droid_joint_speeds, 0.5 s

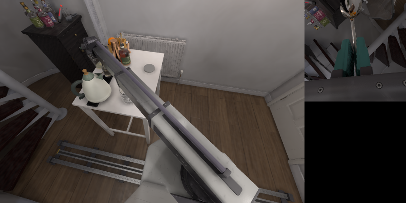R joints -51 225 225 7 -35 -78, 666 788 1131, 46 68 -57, -59 -25 -77, 9. Torso joints 766. Base. Camera 22 184 1632, 51 11 -85, 21 -98 0

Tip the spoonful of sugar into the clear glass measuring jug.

[0.00, 0.000, 0.000, -0.05, 0.07, 0.48, 1.00, 0.001, 0.000, 0.000, 0.000]
